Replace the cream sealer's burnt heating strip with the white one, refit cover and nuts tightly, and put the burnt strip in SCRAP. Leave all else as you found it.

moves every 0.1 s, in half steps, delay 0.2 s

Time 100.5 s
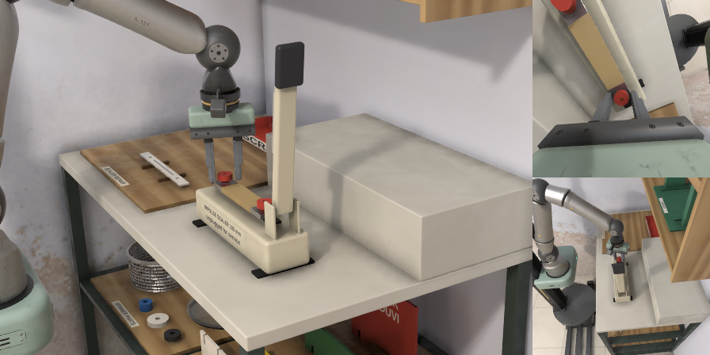C521 R480639618500600500401500514034e398544609

R500500500500558500485
R498500501500510500500
R500500500500462500500
R500500500500422500500
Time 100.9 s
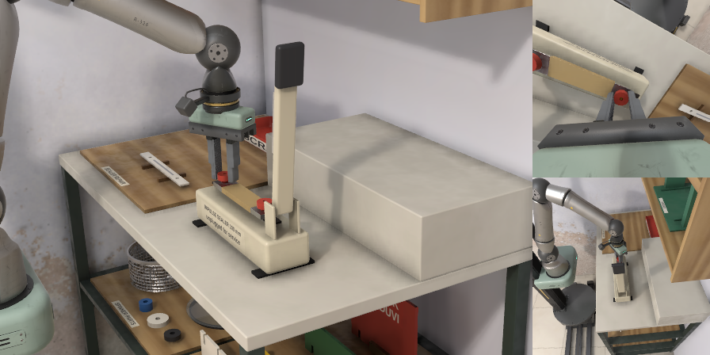C521 R480639618500600500417500556025e397544610

R500500500500394500492
R500500500500384500500
R500500500500386500500
R500500500500386500500
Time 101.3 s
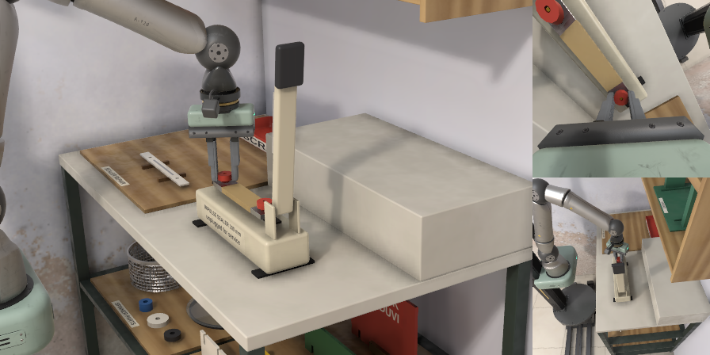C521 R480639618500600500400500494024e398544608

R500500500500384500500
R500500500500384500500
R500500500500384500500
R500500500500384500500
